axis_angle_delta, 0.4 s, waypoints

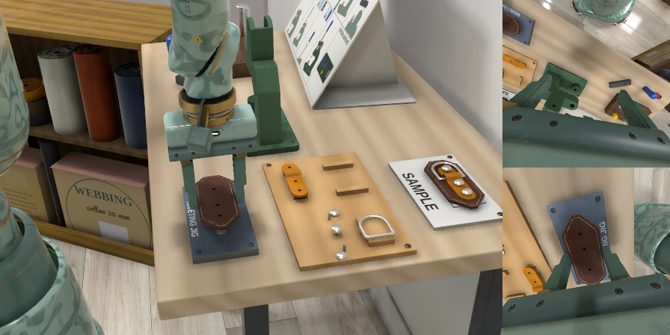R 351 -328 35, 0 0 -100, -97 25 0, 52. L 409 -51 233, 0 0 -100, 0 100 0, 110. Camera 124 -981 499, 34 78 -52, 91 -42 -4

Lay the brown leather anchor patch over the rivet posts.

right position: 0.0 0.0 -0.3; gripper: 4.8
left position: 0.0 0.0 0.0; rotation: -0.07 -0.95 -0.29 0.1
